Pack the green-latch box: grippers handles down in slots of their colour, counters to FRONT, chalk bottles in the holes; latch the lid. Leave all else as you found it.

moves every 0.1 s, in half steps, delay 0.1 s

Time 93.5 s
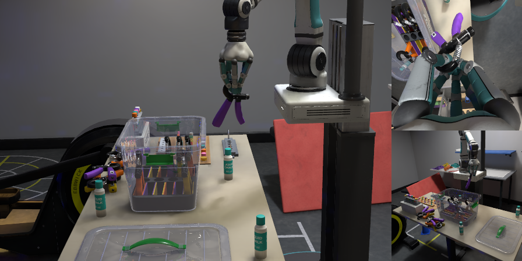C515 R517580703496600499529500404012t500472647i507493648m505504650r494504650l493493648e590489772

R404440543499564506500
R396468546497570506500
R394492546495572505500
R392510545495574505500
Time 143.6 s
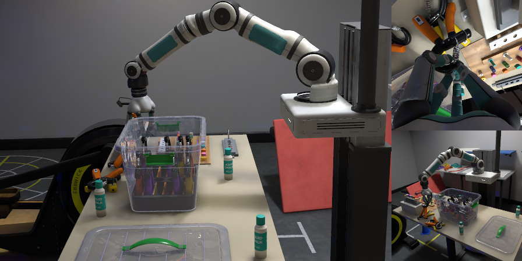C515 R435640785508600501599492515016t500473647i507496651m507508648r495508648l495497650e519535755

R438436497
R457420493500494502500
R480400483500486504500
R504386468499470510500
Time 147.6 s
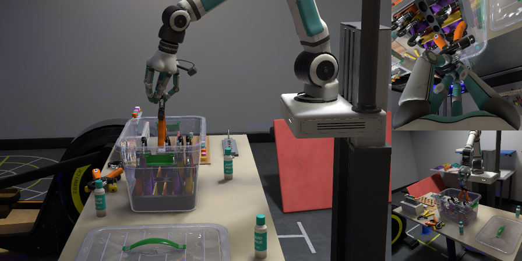C515 R459591691470595502407471477016t500473647i507497651m507509649r495508649l495497650e568493721

R498546500504504484500
R496568500504504486500
R500576500503502490500
R504580502
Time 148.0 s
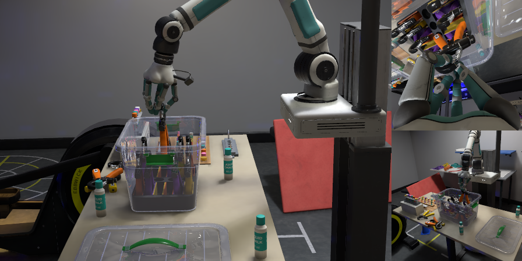C515 R459604691479598506404481479016t500473647i507497651m507509649r495508649l495497650e558497717

R504578502
R506570503
R506560503
R506550503
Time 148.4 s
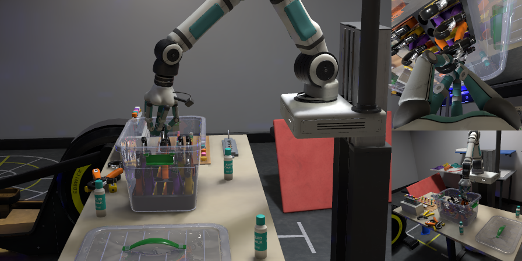C515 R460622691480598506404482479016t500473647i507497651m507509649r495508649l495497650e551501715

R508542501
R506532501
R504524502
R502520502
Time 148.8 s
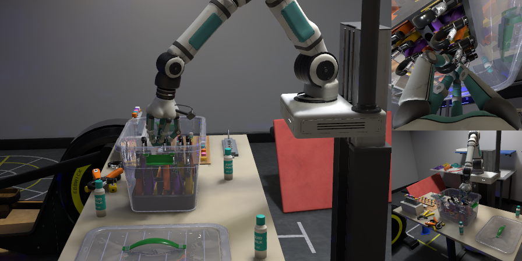C515 R460628691480598506404481479016t500473647i507497651m507509649r495508649l495497650e548503714

R502520502
R504520502
R502518502
R502510502
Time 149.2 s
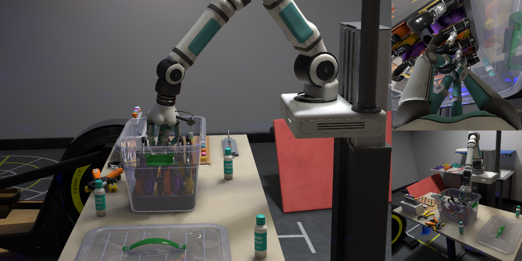C515 R460634691480598506404481479016t500473647i507497651m507509649r495508649l495497650e545505713

R502502502
hold
hold
Ri493504497m495495496r503494497l505503498
R502498502t500499500i506499500m502504499r496504499l493499501
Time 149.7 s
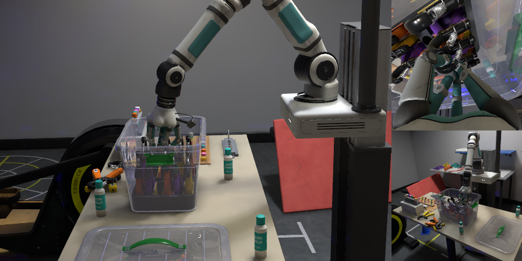C515 R460634691480598506404481479016t500473647i507497651m507509649r495509649l495497650e545505713

Rt500494500i519495498m510515499r488516499l481495499
Rt500493500i522494497m512518498r486518498l478494496
Ri526492499l473492496
Rt500498499i514496498l479493496
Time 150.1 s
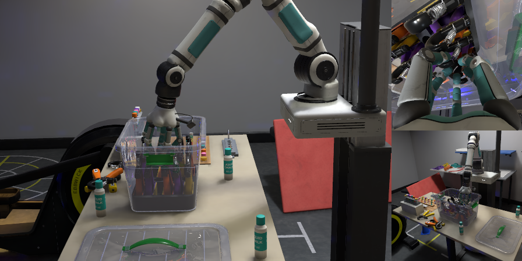C515 R460634691480598506404481479046t500466647i525492648m517524647r483524647l476492647e545505713

Rl490497499
Rt500501500l498500501
Rt500501500l502501501
R502498504
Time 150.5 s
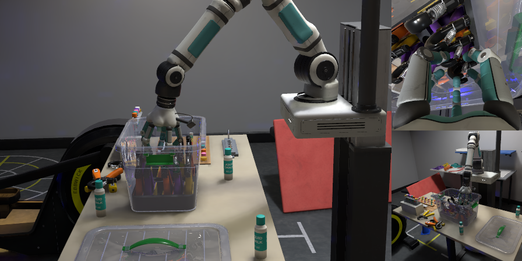C515 R460634691480598506404481479051t500466647i532490647m519528646r480527647l467489646e545505713

hold
R503498504
hold
R502498504
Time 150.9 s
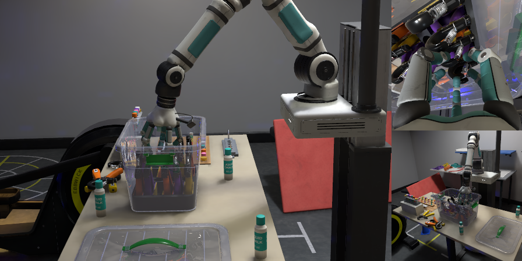C515 R460634692480598506404482479051t500466646i532490647m520528646r480527647l467490646e545505713

R502498504
R502498504
hold
R502496504
hold
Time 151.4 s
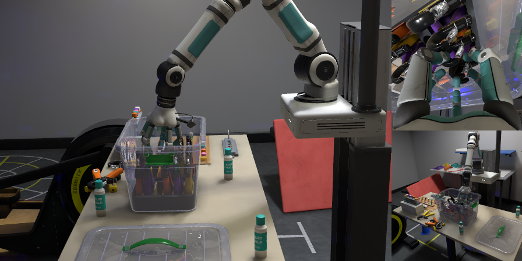C515 R460634692480598506404482479051t500466646i532490647m520528646r480527647l467490646e545505713

R503498504
hold
hold
hold
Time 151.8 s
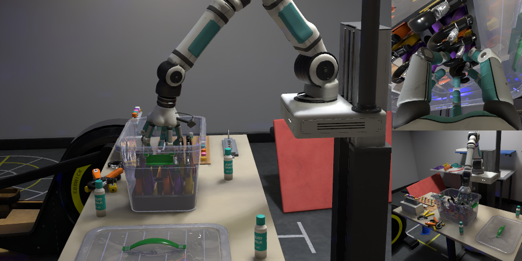C515 R460634692480598506404482479051t500466646i532490647m520528646r480527647l467490646e545505713

hold
R500472504
R493444505500496500500
R476418515500484498500
R454408527502470496500
